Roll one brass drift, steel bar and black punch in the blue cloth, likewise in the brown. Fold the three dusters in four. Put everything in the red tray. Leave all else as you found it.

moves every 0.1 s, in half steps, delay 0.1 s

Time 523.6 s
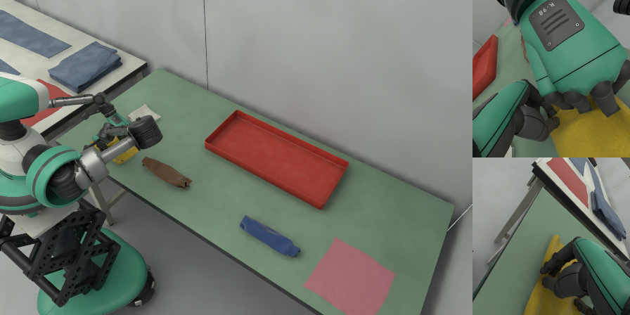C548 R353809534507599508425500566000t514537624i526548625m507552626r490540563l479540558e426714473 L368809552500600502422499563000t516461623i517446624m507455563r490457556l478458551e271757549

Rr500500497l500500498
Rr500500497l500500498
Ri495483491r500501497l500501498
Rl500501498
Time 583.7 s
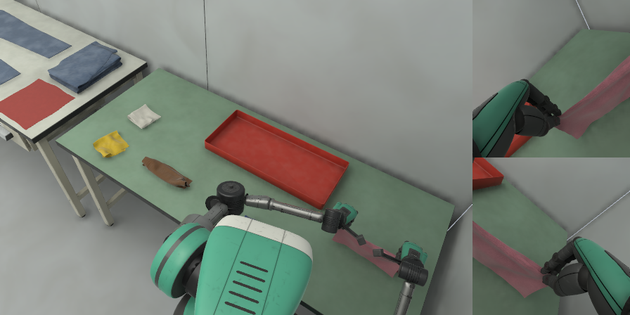C548 R644778389512598515553481583000t516540624i525549625m506549625r490543556l478542551e598777296 L604778423510599513432517429000t516459625i524449626m506451624r490457556l478458551e500741424

R484508478 L482508479503500497500
R482508477503500497500 L482508477
R482508477 L480508477503500499500
R482508477503500497500 L482508477503500497500
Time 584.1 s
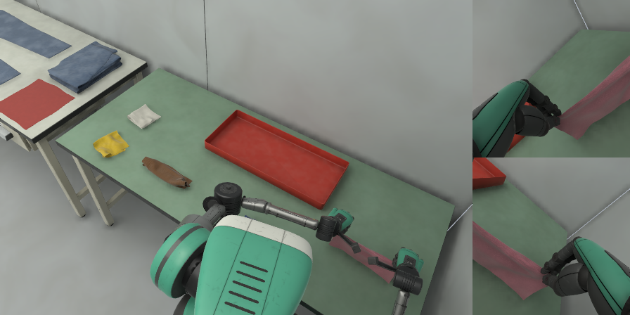C548 R641780385514598517552478582000t516540624i525549625m506549625r490543556l478542551e595780290 L600780418512598515432519429000t516459625i524449626m506451624r490457556l478458551e498743424

R482508479503498497500 L482508479
R482510479 L482510479503500499500
R484512480503500499500 L482510479503500499500
R484512478503500499500 L484512480503498499500
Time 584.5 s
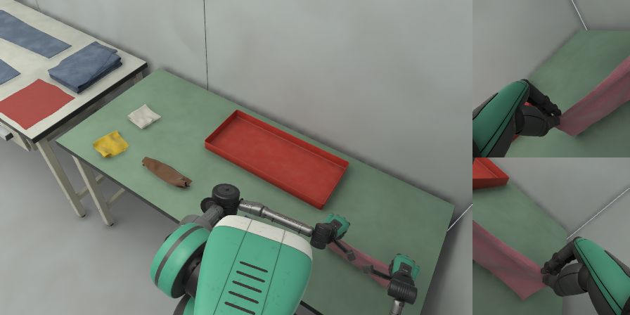C548 R637782381515597519552476582000t516540624i525549625m506549625r490543556l478542551e591781284 L597782414514598517433522430000t516459625i524449626m506451624r490457556l478458551e495745424

R484512480503500499500 L484512480503500499500
R484512480503500499500 L484514478503500499500e496504501
R486514480 L484514480503500499500
R486516480501500498500 L486514480503500499500
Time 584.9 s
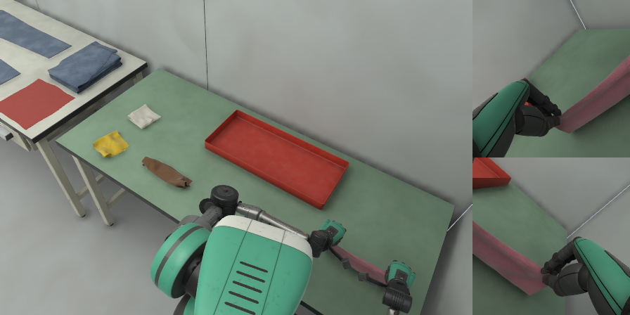C548 R634784377516596521552474581000t516540624i525549625m506549625r490543556l478542551e586783278 L593784410515597519433524430000t516459625i524449626m506451624r490457556l478458551e494747424

R485516482501500496500 L487516483503500499500
R485518482 L485518482503500499500
R487518483503500499500 L485518482
R487520483503500499500 L487518483503500499500
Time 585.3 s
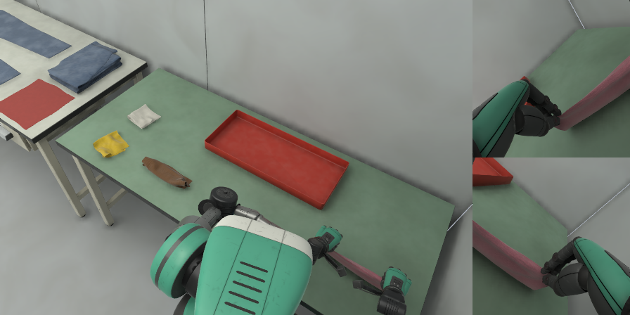C548 R631788373518596522551472581000t516540624i525549625m506549625r490543556l478542551e581783273 L591788406516596521433526430000t516459625i524449626m506451624r490457556l478458551e493749424

R487520483 L487520483
R487520483503500499500 L487520483503500499500
R489520484 L488520485503500497500
R488520485503500499500 L488522485
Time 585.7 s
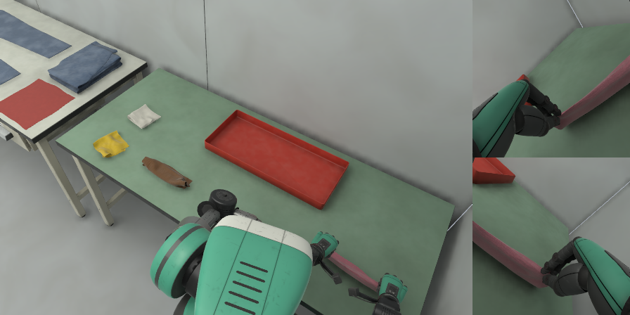C548 R629792370518595524551470581000t516540624i525549625m506549625r490543556l478542551e575783268 L588792403517596522433528431000t516459625i524449626m506451624r490457556l478458551e492752423

R488522485i493482491 L488522485
R488522485501500496500 L488520485501500498500
R488522485 L488522485503500499500e497506497
R488522485503498499500 L488522485503498499500e499506497
